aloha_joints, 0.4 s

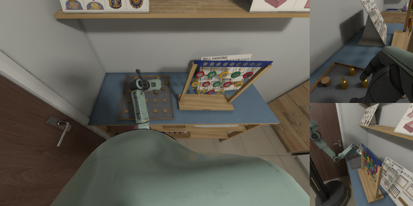R joints 7 18 105 -42 -90 98, 665 -219 909, 60 -17 -79, -25 -97 1, 28, tips 20 24 149, 20 89 150, 8 52 89, -13 49 79. Torso joints 583. Base. Camera 96 -23 1550, 51 -18 -84, -33 -94 0
[0.124, 0.313, 1.834, -0.734, -1.565, 1.703, 0.24, 0.020, 0.024, 0.149, 0.020, 0.089, 0.150, 0.008, 0.052, 0.089, -0.013, 0.049, 0.079, 0.583, 0.000, 0.000, 0.000]

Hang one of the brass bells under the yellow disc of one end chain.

[0.005, 0.305, 1.813, -0.937, -1.798, 1.983, 0.24, 0.020, 0.024, 0.149, 0.019, 0.089, 0.150, 0.008, 0.052, 0.090, -0.013, 0.049, 0.079, 0.583, 0.000, 0.000, 0.000]
